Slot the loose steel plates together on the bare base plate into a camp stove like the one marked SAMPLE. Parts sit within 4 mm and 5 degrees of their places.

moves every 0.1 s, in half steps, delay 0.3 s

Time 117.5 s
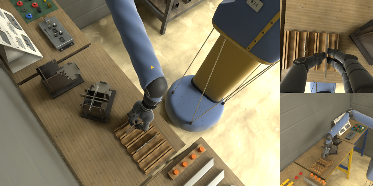C565 R514766328480597484437500577000t500489676i515509678m485509677e482632424

R501446503
R497430505e497460516
R486412511e494444530
R472404517e492440545
R455408529
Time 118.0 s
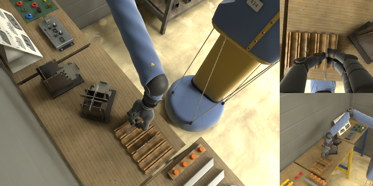C565 R513761328480597483437500577000t500489676i515509678m485509677e482629425

R441414536500504500500
R428430543503520499500
R422442547503538499500
R423456545502550501500e494482535
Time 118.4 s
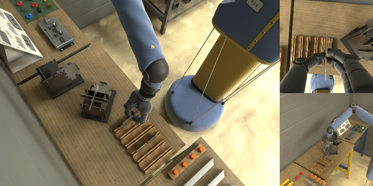C565 R507743332480597483437500577000t500489676i515509678m485509677e480617434

R424466543504556502500e503466517
R428476543504560502500e509458504
R431482542504560502500e505478503
R433486541504558502500e506476501
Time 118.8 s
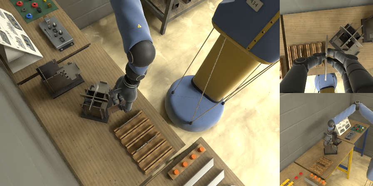C565 R491731341478597488456501590000t500489676i515509678m485509677e478611446

R432490540504558502500e509476491
R433492539504558502500e505486494
R435494538502558501500e504492491
R433494539502558501500e506486492
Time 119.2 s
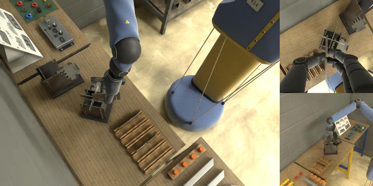C565 R475728351475597501498499600000t500489676i515509678m485509677e479603448

R430494539502558501500e502500492
R426494544504558502500e495520497
R421496549504556502500e499510493
R415498552502552501500e502500492
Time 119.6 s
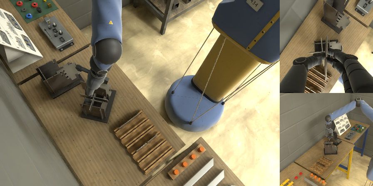C565 R460728359479597512539497592000t500489676i515509678m485509677e481599448

R410498552502544501500e498510495
R413498551502526501500e494518504
R420500550501510503500e491522509
R435500542e493518510
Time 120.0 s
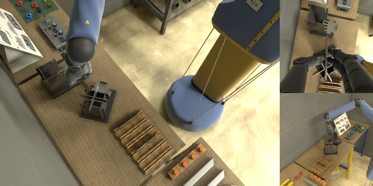C565 R443728370486597521573495568000t500489676i515509678m485509677e480600448

R451502532e494518504
R471502519e496514498
R483500512
R490500506
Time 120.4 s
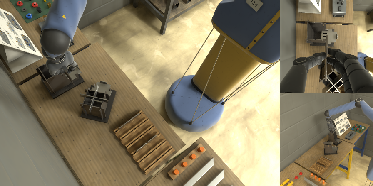C565 R425729380489597524581495559000t500489676i515509678m485509677e479603451

R493500505
R497500505
R501498503
hold
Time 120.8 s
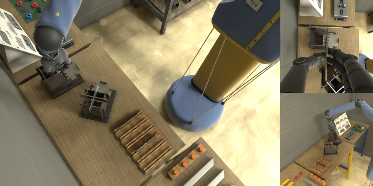C565 R420730383488596524581495559000t500489676i515509678m485509677e478604452

hold
hold
hold
hold
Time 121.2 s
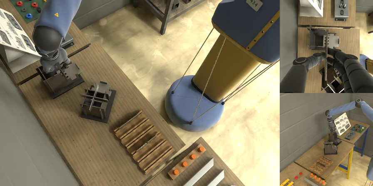C565 R419731384488596524581496559000t500489676i515509678m485509677e478604452

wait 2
R495496511
R487500523
R477506533500502500500
R472508540
R470510543
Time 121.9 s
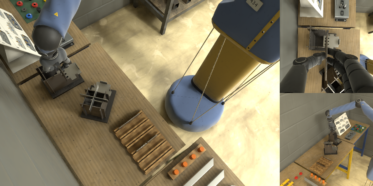C565 R418731385488596524581496559000t500489676i515509678m485509677e478604452

R471512542
R476522535502502501500
R482530527
R493536514e496528485
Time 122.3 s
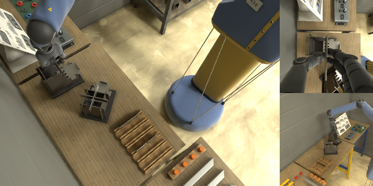C565 R411734394488596524581495558000t500489676i515509678m485509677e477607457

R500536504
R504528500
R504518500e495534497
R504508500e494534499
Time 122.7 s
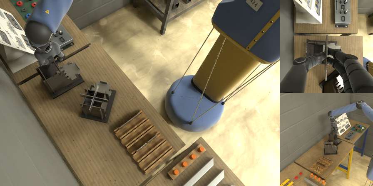C565 R407742398489596525582495558000t500489676i515509678m485509677e476611458

R504506502e496530500
R503502499e497524496
R503500499e499518493
hold
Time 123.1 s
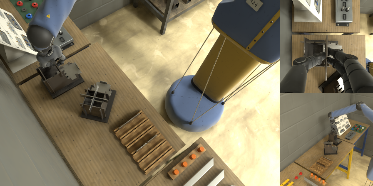C565 R408747399488596525581495558000t500489676i515509678m485509677e475615458

hold
hold
hold
R504502502
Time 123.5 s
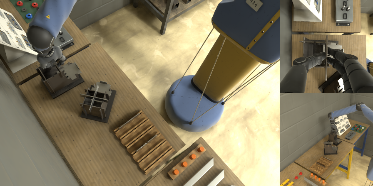C565 R408748398488596525581495558000t500489676i515509678m485509677e474618459

R504510500
R504518500
R504524500
R504532500
R504532500
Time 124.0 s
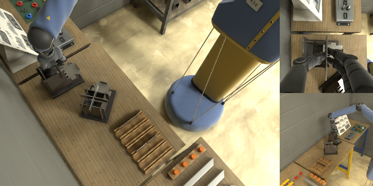C565 R408750399488596525582495558000t500489676i515509678m485509677e474618459

R504524500
R503516499
hold
R504498500
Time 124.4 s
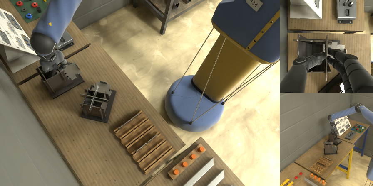C565 R408757399489596525582495558000t500489676i515509678m485509677e474623457

hold
hold
Rt500511495i500490495m500491496
Rt500499500i500499500m500499500
Rt500498500i500501500m500501500
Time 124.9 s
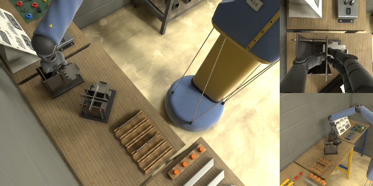C565 R408759399488596525582495558000t500489676i515509678m485510677e474624457

Rt500497500i500502500m500503500
Rt500497500i500504500m500504500
Rt500493500i500510500m500508500
hold
R504496502i500506499
Ri500502500
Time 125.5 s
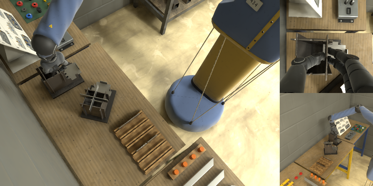C565 R408759398488596525582495558006t500485676i515513678m485513677e474624457

hold
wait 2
R504482500
R504464500
R504440500
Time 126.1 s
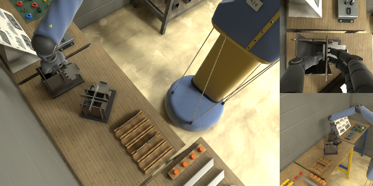C565 R408759399488596525582495558018t500479676i515520678m485519678e474624457

R509426495500498500500e505464498
R533422478500492500500
R557428456500486500500
R577446442499480497500
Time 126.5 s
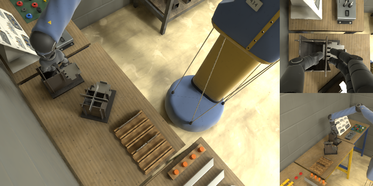C565 R408753399488596524581495558018t500479676i515520678m485519678e474621459

R588466433500476496500
R591480431500470496500e508482469
R590486428499466497500e510480465
R592490429499464497500
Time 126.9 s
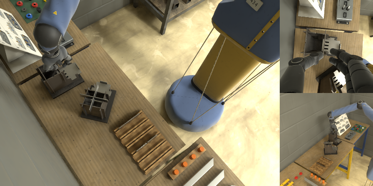C565 R418739390486596522575496565018t500479676i515520678m485519678e475611460

R593494432498464495500
R593496432498462495500
R591498431498460495500e510494460
R594500430498458495500e512492457
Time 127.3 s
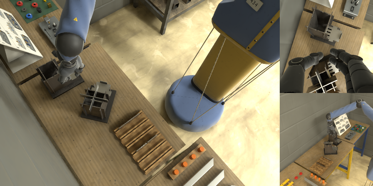C565 R434736377483597519560495579018t500479676i515520678m485519678e478606454

R592500429498456495500e512494457
R591500431498456495500e512498457
R591502431496456494500e512500457
R591506431495456496500
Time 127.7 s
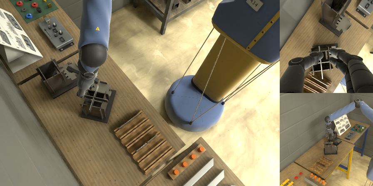C565 R455737360481597512532494595018t500479676i515520678m485519678e480603446

R591508431497456496500
R591512431498458495500
R591514431498458495500e518512444
R588518432497460496500e521510443
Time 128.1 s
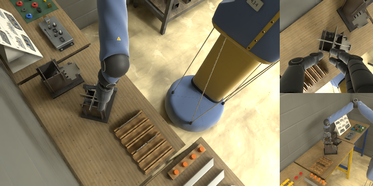C565 R474738345481598505499495600018t500479676i515520678m485519678e483601436

R588520432497462496500e522514440
R588524433497464496500e523520438
R586530433497466496500e522528440
R584540436497470496500e527532435
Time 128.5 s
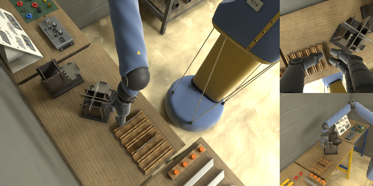C565 R492741330484599498469496595018t500479676i515520678m485519678e488602424

R581550439497474496500e528542433
R573562444497478496500e526550437
R563570453497484496500
R544568468498490499500
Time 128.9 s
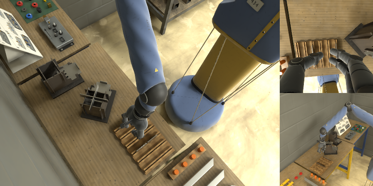C565 R510748316487599494446498584018t500479676i515520678m485519678e494606409

R527558482
R514542494
R508528497
R503518499
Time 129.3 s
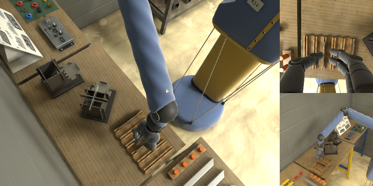C565 R523763305489599492436499577018t500479676i515520678m485519678e499616397

R503512499
R504506500
R504504500
hold
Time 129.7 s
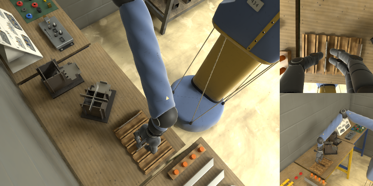C565 R524770304489599491436500577018t500479676i515520678m485519678e500622394

hold
hold
hold
hold
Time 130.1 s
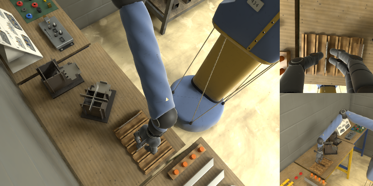C565 R524772304489599491436500577018t500479676i515520678m485519678e500623394

R502498501
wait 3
R504510502
R504524502500502500500e495536502
R504536502e487562509
R500538500
R503532499
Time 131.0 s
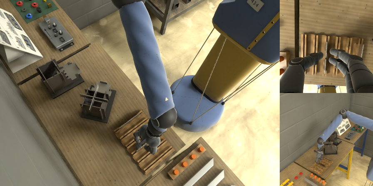C565 R524773304489599491436500577018t500479676i515520678m485519678e500624394

R504524500
R504516500
R503510499
R503506499
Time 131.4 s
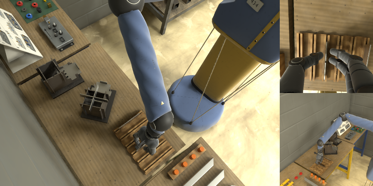C565 R524781304490599492437500577018t500479676i515520678m485519678e499633394

hold
R504500502
hold
hold
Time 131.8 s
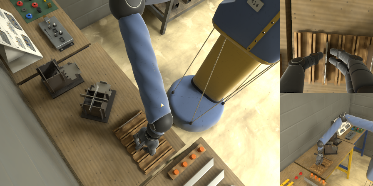C565 R524784304489599491437500577018t500479676i515520678m485519678e499636393

hold
Rt500504501i500494500m500496501
hold
Rt500504500m500496500
Rt500506500i500494500m500494500
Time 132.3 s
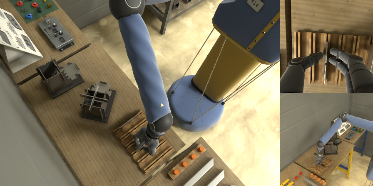C565 R524784304489599491437500577018t500479676i515520678m485519678e499636394

Rt500506500i500494500m500494500
Rt500505500i500494500
Ri500495500m500494500
R503498499t500509496i500493497m500493497
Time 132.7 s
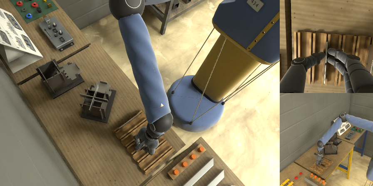C565 R524784304489599491437500577005t500485677i515513679m485514678e499636394

Rt500517491i500487493m500486493
Rt500524487i500481490m500481490
hold
Ri500481491m500480490
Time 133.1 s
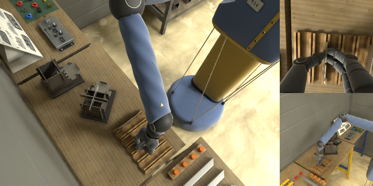C565 R524784304489599492437500577000t500488677i515510679m485511679e499636394

R504492497498500499500
R505484498
R505470498
R504454497
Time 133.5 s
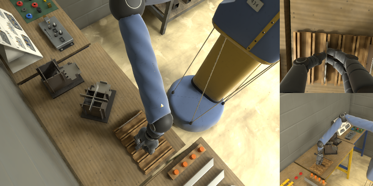C565 R524784304489599492437499578000t500489676i515510678m485511679e499636393

R503452499
R502460501
R502474501
R502486501
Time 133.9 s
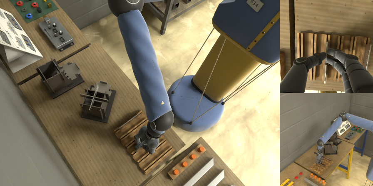C565 R524778304490599491437500577000t500490676i515510678m485510678e499633395

hold
R503496499
hold
hold
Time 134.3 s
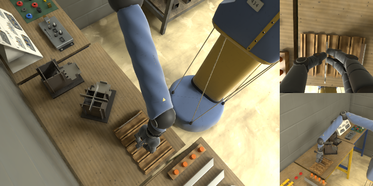C565 R524774304490599491437501577000t500490676i515510678m485510678e498629396

R502482501
R502464501
R496444503
R490430511
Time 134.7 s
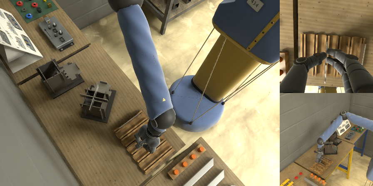C565 R524774304490599491437500577000t500490676i515510678m485510678e498629396

R473416520
R457412530502500501500e479442548
R441418540e478442554
R431428547
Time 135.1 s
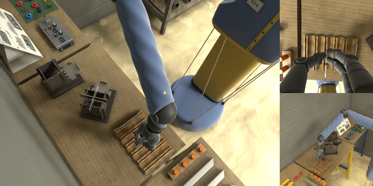C565 R522762306489599491437501578000t500489676i515510678m485510678e496623399

R422442551
R416452555504502502500
R415458557
R415464557
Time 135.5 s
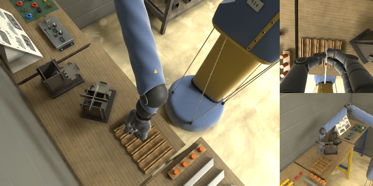C565 R509746314489599491437500577000t500490676i515510678m485510678e491610412

R412470558504502502500e479484563
R411474559e483484558
R411478559
R410480559504502502500
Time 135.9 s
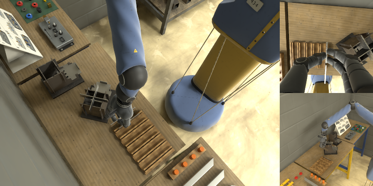C565 R490738326488599492437499578000t500490676i515510678m485510678e485605427

R411484561e478518558
R411484559e477528562
R409488560504500502500e480528555
R409490560e487514545
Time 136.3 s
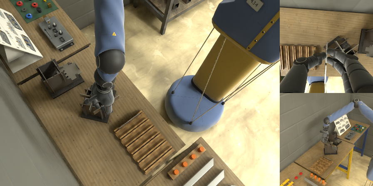C565 R470735339488599494438497579000t500490676i515510678m485510678e482602441

R411492559503502504500e492504540
R411490559
R411492559t500521489i500480490m500482491e488526539
R410494559502502501500e486538538
